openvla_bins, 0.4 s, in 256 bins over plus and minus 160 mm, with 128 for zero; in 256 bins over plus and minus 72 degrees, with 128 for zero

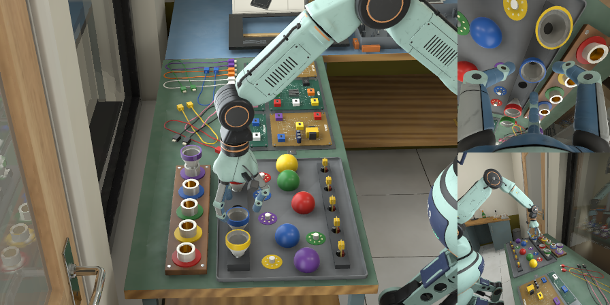R 17 117 1550, 3 83 56, -99 -4 11, 70, tips 0 -43 146, 37 22 147, -37 22 147. Base. Camera 1061, -3 -83 -56

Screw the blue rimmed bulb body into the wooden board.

128 131 131 128 127 128 109 128 132 128 124 126 128 131 125 128 128 128 128
